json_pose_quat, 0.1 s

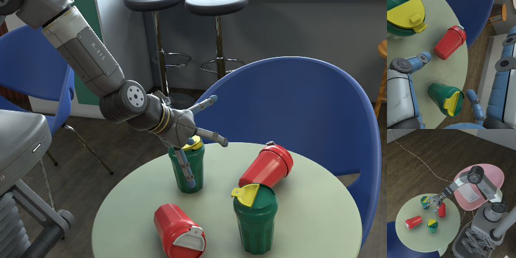R 490 196 924, 43 59 -69, 90 -33 29, 83, tips 0 -49 123, 95 0 110, 0 47 123, -95 0 110. Camera 804 -596 1462, -34 79 -51, 94 34 -9
{"arm": {"position": [0.490, 0.196, 0.924], "rotation": [0.104, -0.721, -0.569, -0.383], "gripper": 0.083, "thumb": [0.000, -0.049, 0.123], "index": [0.095, 0.000, 0.110], "middle": [0.000, 0.047, 0.123], "ring": [-0.095, 0.000, 0.110]}}

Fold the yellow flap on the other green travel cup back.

{"arm": {"position": [0.519, 0.159, 0.919], "rotation": [0.111, -0.724, -0.572, -0.371], "gripper": 0.082, "index": [0.097, 0.000, 0.109], "middle": [0.000, 0.048, 0.123], "ring": [-0.097, 0.000, 0.109]}}
